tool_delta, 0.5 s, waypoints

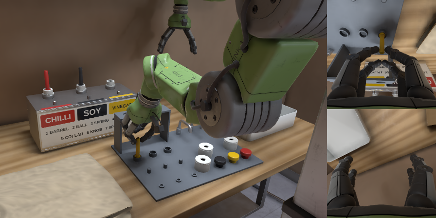R 74 244 1231, 0 100 0, -98 0 -22, 126, tips 18 -74 147, 18 74 147, -18 74 147, -18 -74 147. L -55 414 769, -23 90 37, -85 0 -53, 11, tips 18 14 147, 18 -13 146, -18 -6 147, -18 9 146. Base. Camera 501, 3 39 92, 100 -6 0

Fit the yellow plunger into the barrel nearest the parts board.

R500500500 L490500480500500500489t500496499i500505498m500507497r500492498 B500500500
